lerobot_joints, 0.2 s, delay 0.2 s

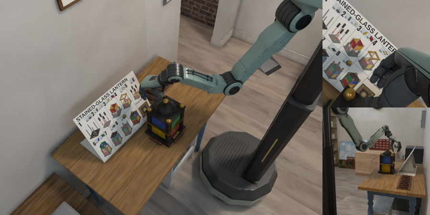R joints -53 26 99 -28 -98 37, 515 433 252, 0 -2 -100, 100 7 0, 30, tips 20 32 149, 30 81 150, 8 81 150, -13 48 80. Torso joints 748. Base. Camera -16 1113 1285, 34 -51 -79, -82 -57 1
{"j1.pos": -52.5, "j2.pos": 26.4, "j3.pos": 99.0, "j4.pos": -27.6, "j5.pos": -98.4, "j6.pos": 37.3, "grip.pos": 26, "thumb_x.pos": 19.8, "thumb_y.pos": 31.7, "thumb_z.pos": 148.9, "index_x.pos": 30.5, "index_y.pos": 80.8, "index_z.pos": 150.0, "middle_x.pos": 8.0, "middle_y.pos": 81.1, "middle_z.pos": 150.1, "ring_x.pos": -13.4, "ring_y.pos": 48.2, "ring_z.pos": 79.8, "t1.pos": 747.5, "forward.pos": 0.0, "left.pos": 0.0, "turn_left.pos": 0.0}

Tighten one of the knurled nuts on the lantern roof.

{"j1.pos": -45.8, "j2.pos": 22.1, "j3.pos": 106.8, "j4.pos": -15.3, "j5.pos": -94.7, "j6.pos": 18.7, "grip.pos": 26, "thumb_x.pos": 19.8, "thumb_y.pos": 31.8, "thumb_z.pos": 148.9, "index_x.pos": 31.2, "index_y.pos": 81.6, "index_z.pos": 150.2, "middle_x.pos": 7.9, "middle_y.pos": 81.8, "middle_z.pos": 149.8, "ring_x.pos": -13.4, "ring_y.pos": 48.0, "ring_z.pos": 80.3, "t1.pos": 747.5, "forward.pos": -0.1, "left.pos": 0.0, "turn_left.pos": 0.0}
